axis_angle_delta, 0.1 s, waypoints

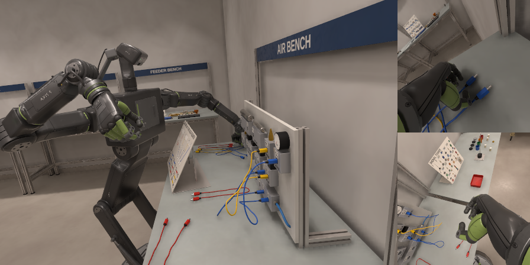R 408 -439 415, 45 53 -72, 45 -83 -34, 14, tips 17 26 106, 17 67 108, 7 43 75, -10 40 66, -21 39 60. L 365 646 5, 2 7 -100, 54 -84 -5, 16, tips 17 -25 106, 17 -68 107, 6 -44 75, -9 -40 66, -21 -39 60. Base. Camera 803 -917 554, -42 87 -25, 91 41 -11

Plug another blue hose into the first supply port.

right position: 0.0 0.1 0.1; rotation: 0.19 -0.21 0.96 0.2; gripper: 1.4; thumb: 0.0 0.0 0.0; index: 0.0 0.0 0.0; middle: 0.0 0.0 0.0; ring: 0.0 0.0 0.0; little: 0.0 0.0 0.0
left position: 0.7 0.9 -0.5; rotation: 0.54 0.19 -0.82 2.1; gripper: 1.5; thumb: 0.0 -0.1 0.0; index: 0.0 0.0 0.0; middle: 0.0 0.0 0.0; ring: 0.0 0.0 0.0; little: 0.0 0.0 0.0
base: 0.0 0.0 0.0
